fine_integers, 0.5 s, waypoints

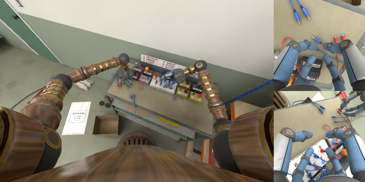R 591 -241 216, 0 71 -70, 100 0 0, 58, tips 0 -39 179, 39 0 179, 0 39 178, -38 0 179. L 659 95 137, 1 1 -100, -60 80 0, 34, tips 0 27 179, 27 0 179, 0 -27 179, -27 0 179. Base. Head 0 60. Camera 105 -1 919, 50 0 -87, 0 -100 0
59128,-24050,21635,-17542,-17598,-7304,5818,0,-3869,17923,3857,-3,17893,46,3909,17848,-3847,7,17857,65884,9494,13662,-9943,29709,60,3413,0,2688,17868,2706,0,17936,4,-2685,17876,-2682,-1,17875,0,0,0,-6,10472

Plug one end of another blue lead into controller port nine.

59092,-24113,21623,-17561,-17584,-7265,5833,0,-3864,17874,3865,-4,17888,46,3919,17844,-3856,7,17853,61780,3922,11610,3750,31199,66,3444,0,2723,17891,2694,-8,17939,3,-2732,17911,-2671,0,17878,-5,-6,5,14,10476
